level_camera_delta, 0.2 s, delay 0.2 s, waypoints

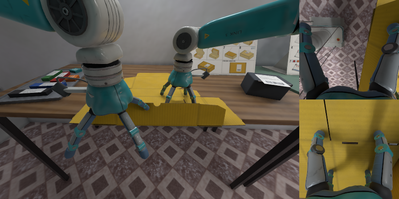R 110 239 350, 0 100 1, -70 0 -72, 126, tips 0 -76 122, 76 0 121, 0 76 122, -75 0 122. L -77 199 168, 0 100 -1, -70 0 71, 126, tips 0 94 108, 95 0 108, 0 -95 108, -96 0 108. Base. Head 2 34. Camera 1030, 0 56 83, 100 0 0

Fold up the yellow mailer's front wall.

R501513496500498500497t500502501i498500501m500498501r501500501 L500509526501499500500t500500499i500500500m500500500r492500492 B500500500
